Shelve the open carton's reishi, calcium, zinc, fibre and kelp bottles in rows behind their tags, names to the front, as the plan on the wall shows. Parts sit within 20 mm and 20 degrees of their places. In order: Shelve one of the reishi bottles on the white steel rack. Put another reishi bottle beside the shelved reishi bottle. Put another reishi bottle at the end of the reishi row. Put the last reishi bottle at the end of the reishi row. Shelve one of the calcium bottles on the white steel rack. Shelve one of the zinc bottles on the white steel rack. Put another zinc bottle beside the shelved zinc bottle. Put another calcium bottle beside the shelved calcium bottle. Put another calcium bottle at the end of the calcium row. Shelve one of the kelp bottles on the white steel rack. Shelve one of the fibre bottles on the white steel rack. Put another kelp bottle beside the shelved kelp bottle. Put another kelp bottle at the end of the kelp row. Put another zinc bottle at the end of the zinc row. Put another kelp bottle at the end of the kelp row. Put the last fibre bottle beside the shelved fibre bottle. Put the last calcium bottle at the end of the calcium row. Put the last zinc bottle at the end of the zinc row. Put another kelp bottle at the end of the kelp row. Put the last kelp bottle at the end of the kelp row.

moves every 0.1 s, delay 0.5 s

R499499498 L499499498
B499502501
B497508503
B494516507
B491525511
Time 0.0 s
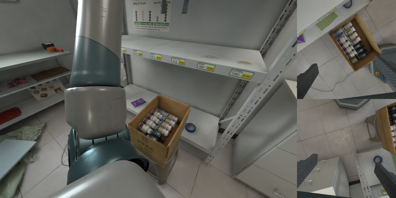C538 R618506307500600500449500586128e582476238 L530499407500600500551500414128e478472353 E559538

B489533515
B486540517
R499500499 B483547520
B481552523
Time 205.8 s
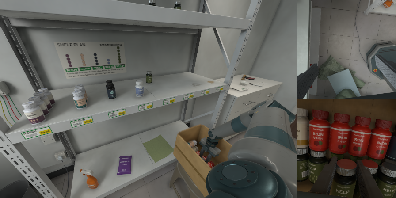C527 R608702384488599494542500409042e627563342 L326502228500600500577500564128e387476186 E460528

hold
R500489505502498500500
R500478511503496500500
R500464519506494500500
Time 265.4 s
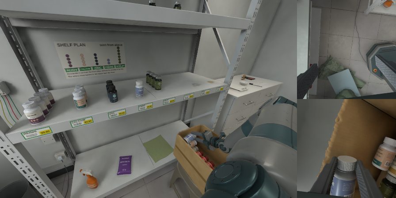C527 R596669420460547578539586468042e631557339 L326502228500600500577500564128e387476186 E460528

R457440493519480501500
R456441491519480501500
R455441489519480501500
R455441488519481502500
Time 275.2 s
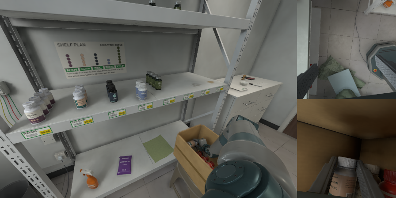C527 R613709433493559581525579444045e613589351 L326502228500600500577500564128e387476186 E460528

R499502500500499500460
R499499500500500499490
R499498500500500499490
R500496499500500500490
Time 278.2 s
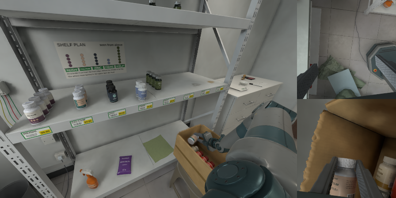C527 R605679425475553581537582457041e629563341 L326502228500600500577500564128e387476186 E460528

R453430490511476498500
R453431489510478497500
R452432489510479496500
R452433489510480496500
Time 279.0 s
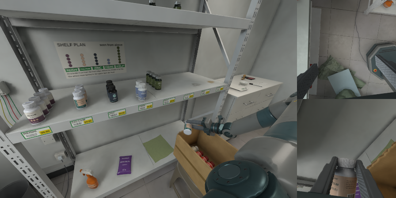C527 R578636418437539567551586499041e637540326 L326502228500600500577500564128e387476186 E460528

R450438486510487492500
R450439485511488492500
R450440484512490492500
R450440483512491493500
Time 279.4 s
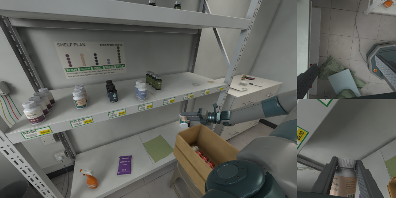C527 R563616415426536557555582518041e637531322 L326502228500600500577500564128e387476186 E460528

R450441482513492494500
R449442481513493494500
R446445481514494495500
R443448481515495497500
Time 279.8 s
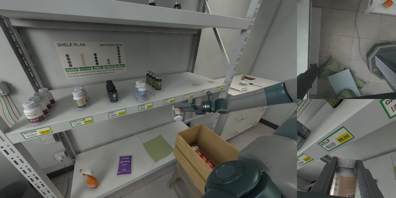C527 R548597411422538550558574535041e635520319 L326502228500600500577500564128e387476186 E460528

R439453482515496499500
R436458484516498502500e507556533
R432466487515499504500e501578551
R429471490515499506500e488594566
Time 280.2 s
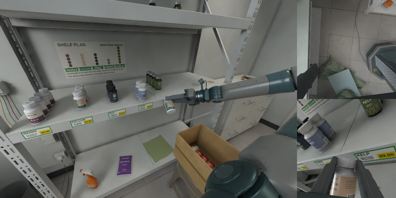C527 R532579406421537548560563549041e633513316 L326502228500600500577500564128e387476186 E460528

R430477493514499507500e472594572
R433481496512499507500
R434484498512498508500e447596568
R431485498513497508500e433596564
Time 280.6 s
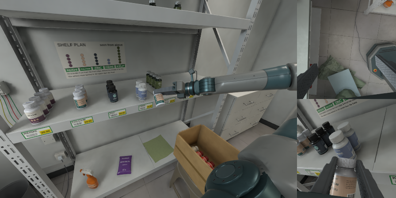C527 R513564401420532550559552561041e634519320 L326502228500600500577500564128e387476186 E460528

R427486495516496508500
R424487489518496507500
R424488482519497507500
R425488475520497507500
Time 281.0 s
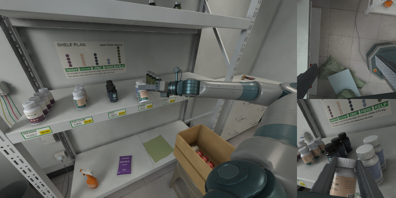C527 R491557398418520553556546569041e628547340 L326502228500600500577500564128e387476186 E460528

R428489469520498507500
R430490465520498507500
R432492462520499506500
R432494461520500506500e412549498
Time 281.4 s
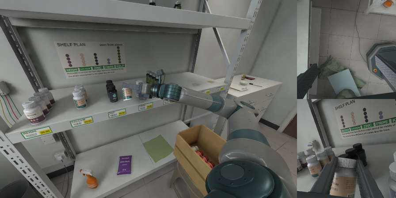C527 R469553398415505552550538578041e607575359 L326502228500600500577500564128e387476186 E460528

R434498462519501505500e416546492
R438504465517501505500e424544485
R447512473514501504500e440540481
R459520483511501503500e458535479
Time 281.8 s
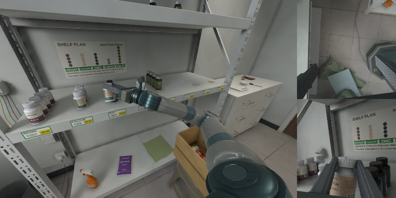C527 R446550390414488549545524586041e580595368 L326502228500600500577500564128e388476185 E460528

R473523493e476529481
R485522500504500501500e490522485
R493517503e497515490
Re500508495
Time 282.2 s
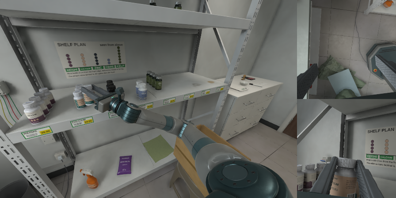C527 R425549379415473545545508589041e553609367 L326503228500600500577500564128e388476185 E460528

hold
hold
hold
R502499500
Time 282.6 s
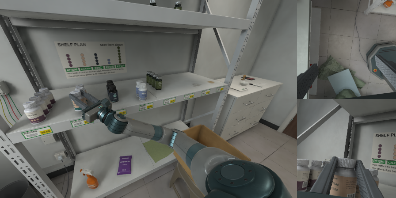C527 R413556375416467543546500589041e543619361 L326503228500600500577500564128e388476185 E460528

hold
hold
R503498501
hold
hold
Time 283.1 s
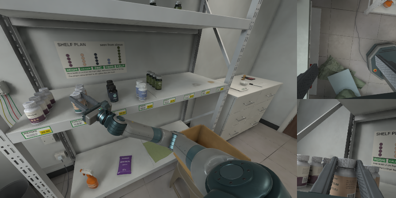C527 R412559376416467543546500589041e543621359 L326503228500600500577500564128e388476185 E460528

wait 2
R502499499
R502500499
R502501500
R501502500
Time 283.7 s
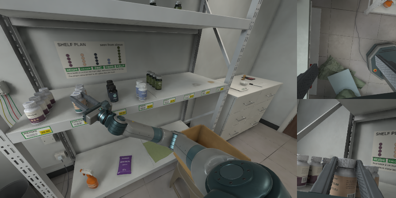C527 R413559376416467543546500589041e543621360 L326502228500600500577500564128e388476185 E460528

R501502500
R501502499
R501502499
R502502499
R502502500
R502502500
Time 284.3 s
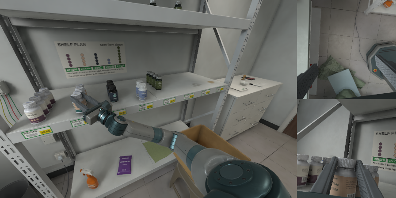C527 R413559376416467543546500589041e544621359 L326502228500600500577500564128e388476185 E460528

R501502500
R501502500
R501502500
R501502500
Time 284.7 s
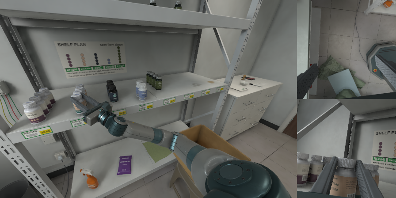C527 R413560376416467543546500589041e544622359 L326503228500600500577500564128e388476185 E460528

R501499500
hold
hold
hold
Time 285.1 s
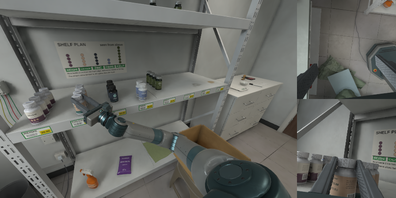C527 R413561376416467543546500589041e544623358 L326502228500600500577500564128e388476185 E460528

hold
hold
R501499499500500500513
hold
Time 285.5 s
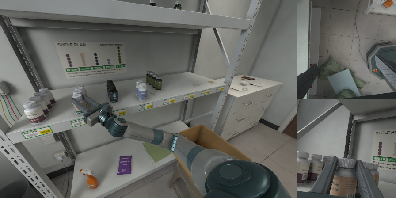C527 R413561376416466543546500589041e544623358 L326503228500600500577500564128e388476186 E460528

hold
hold
R501499500500501500500
R499497501500506500500
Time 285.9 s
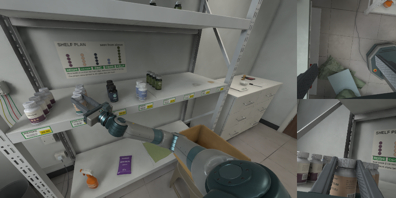C527 R413561376416467543546500589042e544623358 L326503228500600500577500564128e388476185 E460528

R497495502500512500500
R497495501500518500500
R499497501500521500500
R501498501500522501500
R503499501500522501500
R503499501500522501500
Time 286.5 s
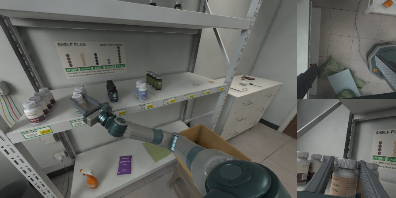C527 R413561376417467544547500588054e543623358 L326502228500600500577500564128e388476185 E460528

R503499501500522501500
R503498501500522500500
R503499500500521500500
R503498500500516500500
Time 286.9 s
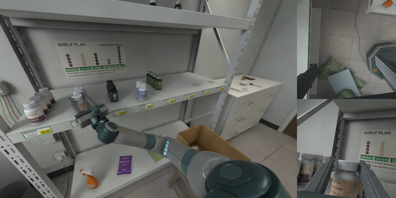C527 R412560377427467560564499577054e531627353 L326503228500600500577500564128e388476185 E460528

hold
hold
R503499500500502501460
R502499500500501500460
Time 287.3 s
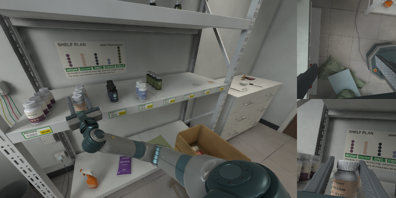C527 R412560377443466575580500560054e517632345 L326503228500600500577500564128e388476185 E460528

R502500500500500500460
R501500500500500500490
R501500500500499500490
R501499500500493500490
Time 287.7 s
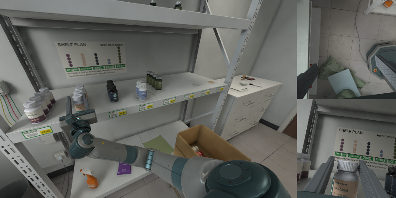C527 R413560377454466582587499549054e510633341 L326503228500600500577500564128e388476186 E460528

R500499499500486500500
R500499499500480500500
R501499498500477500500
R501499498500476500500
